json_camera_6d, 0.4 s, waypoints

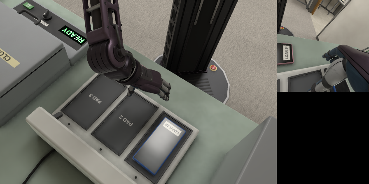R 23 0 656, -4 52 85, 99 -9 10, 81, tips 13 -8 104, 17 85 106, 3 87 105, -11 87 102, -23 86 87. Camera 644, 4 -52 -85
{"arm": {"position": [0.023, 0.000, 0.656], "rotation": [-0.129, -0.847, 0.515, 0.991, -0.090, 0.100], "gripper": 0.081, "thumb": [0.013, -0.008, 0.104], "index": [0.017, 0.085, 0.106], "middle": [0.003, 0.087, 0.105], "ring": [-0.011, 0.087, 0.102], "little": [-0.023, 0.086, 0.087]}}

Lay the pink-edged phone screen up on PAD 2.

{"arm": {"position": [0.000, -0.071, 0.700], "rotation": [-0.592, -0.700, 0.400, 0.805, -0.488, 0.338], "gripper": 0.081, "thumb": [0.013, -0.008, 0.104], "index": [0.017, 0.087, 0.106], "middle": [0.003, 0.087, 0.105], "ring": [-0.011, 0.087, 0.102], "little": [-0.023, 0.086, 0.087]}}
